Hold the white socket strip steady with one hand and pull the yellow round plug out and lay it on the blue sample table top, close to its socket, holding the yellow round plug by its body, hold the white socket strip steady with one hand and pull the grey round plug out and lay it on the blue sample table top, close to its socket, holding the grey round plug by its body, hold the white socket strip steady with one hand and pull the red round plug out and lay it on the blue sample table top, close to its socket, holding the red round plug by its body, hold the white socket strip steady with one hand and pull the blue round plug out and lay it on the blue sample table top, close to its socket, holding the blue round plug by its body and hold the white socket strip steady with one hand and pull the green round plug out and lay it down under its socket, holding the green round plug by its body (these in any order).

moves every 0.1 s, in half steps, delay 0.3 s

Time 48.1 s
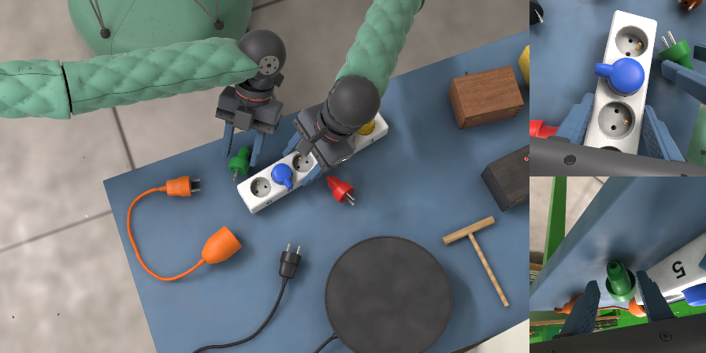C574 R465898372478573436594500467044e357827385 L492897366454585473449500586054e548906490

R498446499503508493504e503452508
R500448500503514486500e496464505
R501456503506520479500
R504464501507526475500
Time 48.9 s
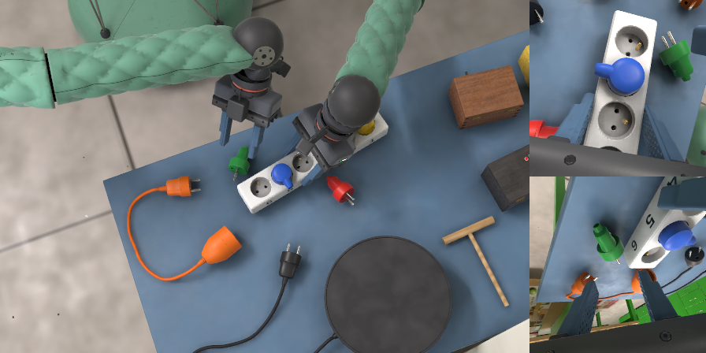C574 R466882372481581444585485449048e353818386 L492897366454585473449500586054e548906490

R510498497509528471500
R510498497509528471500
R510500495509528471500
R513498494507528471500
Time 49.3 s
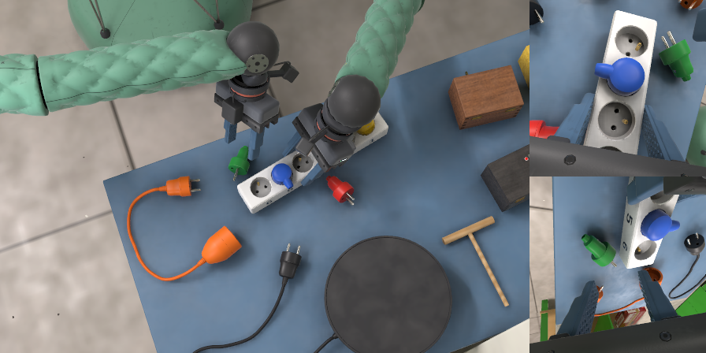C574 R468881371488587452568473432048e350823385 L492897366454585473449500586054e548906490

R513500494507528471500
R515498495507528471500
R515498493509528471500
R515498493509528471500
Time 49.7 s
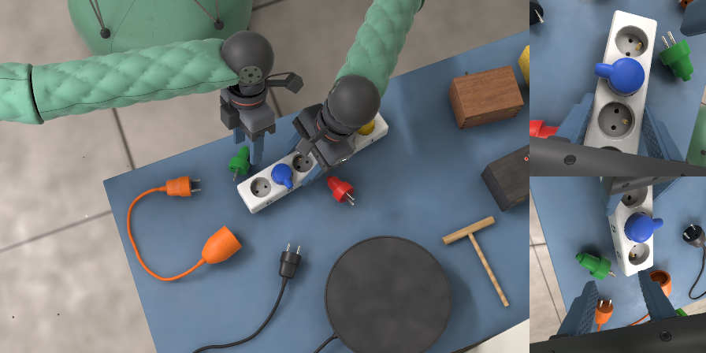C574 R471881370497591459547465419048e347829384 L492897366454585473449500586054e548906490

R516498491509528471500
R515498493507528471500
R515496493507528471500
R515496493507528471500
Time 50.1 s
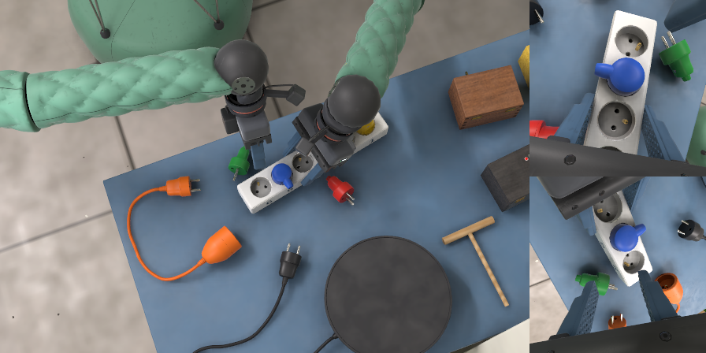C574 R475882368508593464522463410048e344835384 L492897366454585473449500586054e548906490

R515496493509528471500
R515496493509528471500
R514498492507528471500
R511496493507528471500
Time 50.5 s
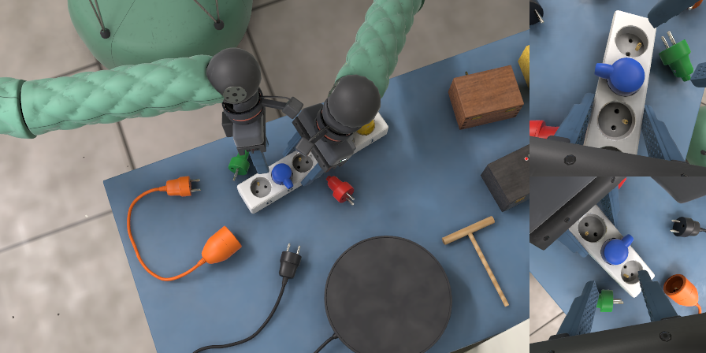C574 R478881366520592466496466406048e342841384 L492897366454585473449500586054e548906490

R510496495507528471500
R510494495507528471500
R510496495509528469500
R508496495509528469500
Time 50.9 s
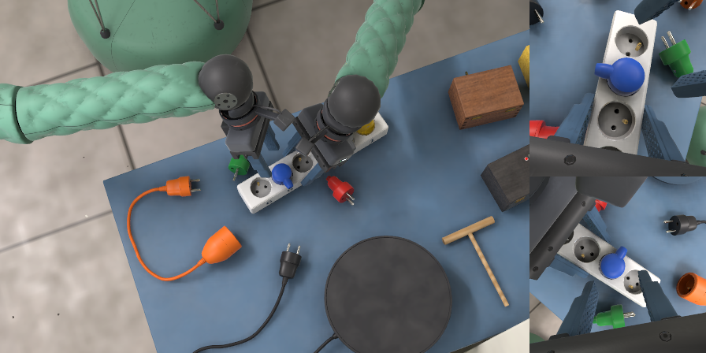C574 R481881365531589466471475408048e339848384 L492897366454585473449500586054e548906490

R508496495507528471500
R507494498506526472500
R504494500507524475500e492530503
R503496499505518481500
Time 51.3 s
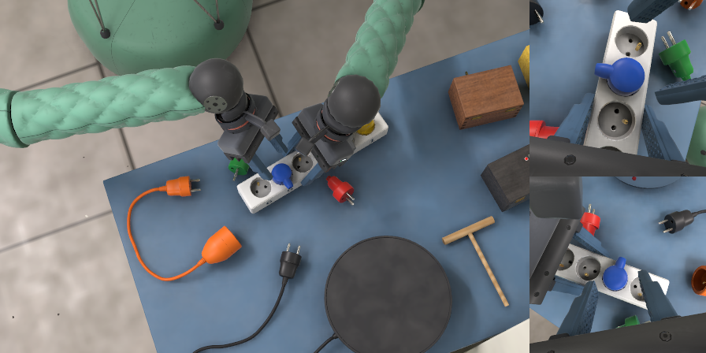C574 R483881363542583464449489415048e336855384 L492897366454585473449500586054e548906490

R503496499502512488500
hold
R499496502501502498500
hold
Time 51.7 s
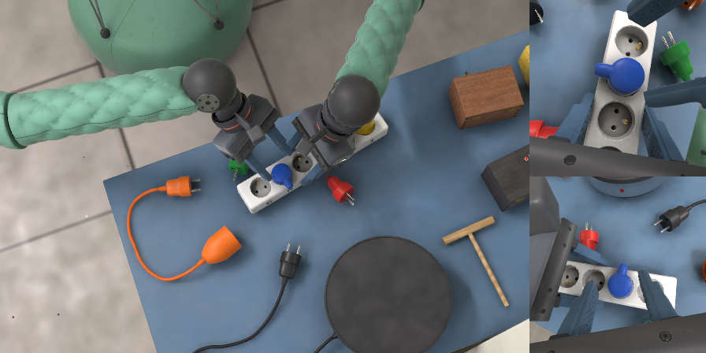C574 R484881363549578461437500422048e334859385 L492897366454585473449500586054e548906490

hold
R500502500
R503510499
R508526497
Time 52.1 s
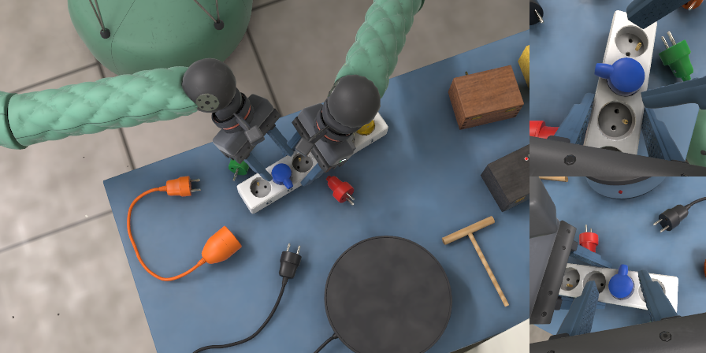C574 R484880363549578461436501423048e334859385 L492897366454585473449500586054e548906490

R510536495
R510538495498500499500
R506532496
R503520499
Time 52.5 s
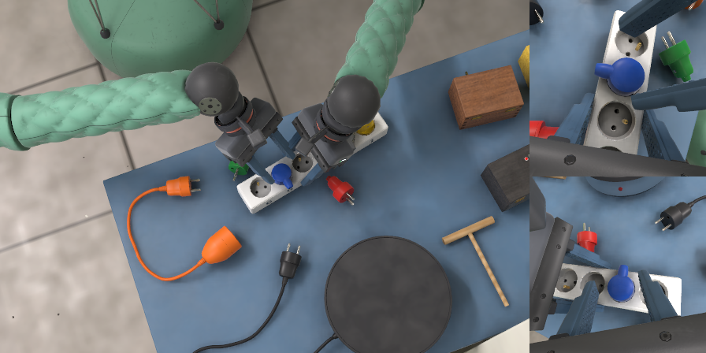C574 R486885362549578461437501423048e335862385 L492897366454585473449500586054e548906490

R500510500500498500500
R499502502
hold
hold
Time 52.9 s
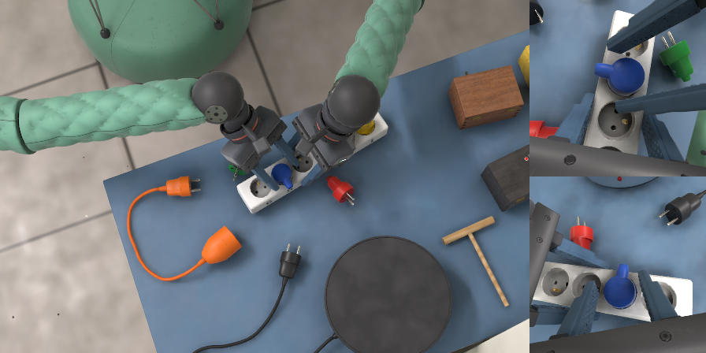C574 R487891361549578460437500422048e335865386 L492897366454585473449500586054e548906490

R499496502500500500460
R499496502500500500460
R497496501500500500460
R497498501500500500460
hold
